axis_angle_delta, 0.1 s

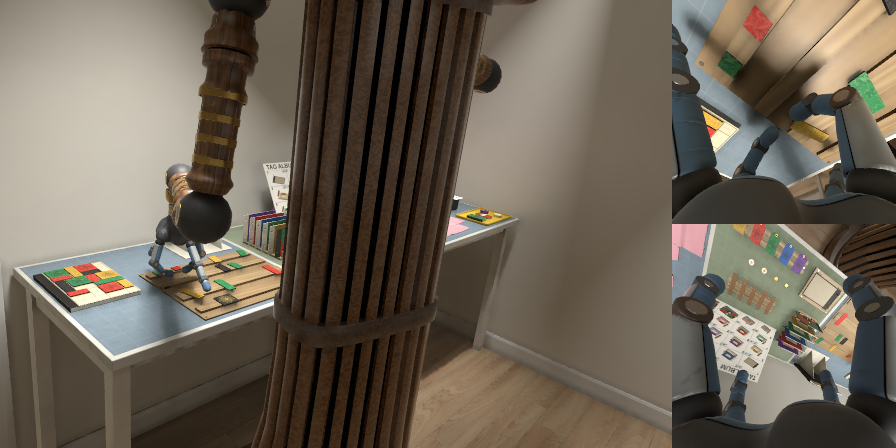R 534 -402 1247, 0 0 -100, 0 100 0, 195, tips 0 -110 179, 109 0 179, 0 109 179, -109 0 179. L 414 237 848, 1 1 -100, 24 -97 0, 29, tips 0 24 163, 145 0 158, 0 -24 163, -144 0 159. Base. Camera -937 681 1470, 77 -56 -29, -56 -82 11

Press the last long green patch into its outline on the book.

right position: 0.0 0.0 0.0; rotation: -0.94 -0.34 0.08 0.1
left position: -2.3 -5.5 0.1; rotation: -0.57 0.45 -0.69 0.8; gripper: 2.9; thumb: 0.0 0.0 0.0; index: 0.1 0.0 -0.1; middle: 0.0 0.0 0.0; ring: -0.2 0.0 -0.2
base: 0.0 0.0 0.0
